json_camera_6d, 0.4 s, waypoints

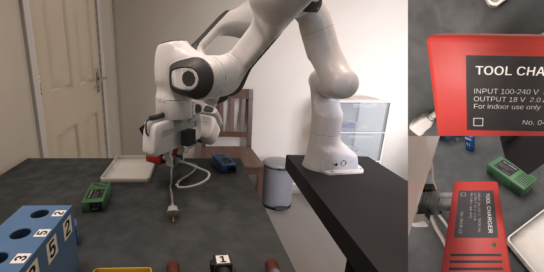R -78 29 842, -42 77 -47, -85 -15 51, 50. L -73 59 744, 0 97 25, 52 -21 83, 24. Camera 354, 2 -97 -26
{"right": {"position": [-0.078, 0.029, 0.842], "rotation": [-0.323, -0.615, -0.720, -0.846, -0.153, 0.511], "gripper": 0.050}, "left": {"position": [-0.073, 0.059, 0.744], "rotation": [-0.854, -0.133, 0.503, 0.520, -0.213, 0.827], "gripper": 0.024}}

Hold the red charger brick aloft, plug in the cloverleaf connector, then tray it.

{"right": {"position": [-0.071, 0.031, 0.833], "rotation": [-0.291, -0.617, -0.731, -0.874, -0.139, 0.466], "gripper": 0.040}, "left": {"position": [-0.084, 0.056, 0.751], "rotation": [-0.849, -0.147, 0.507, 0.528, -0.208, 0.823], "gripper": 0.000}}
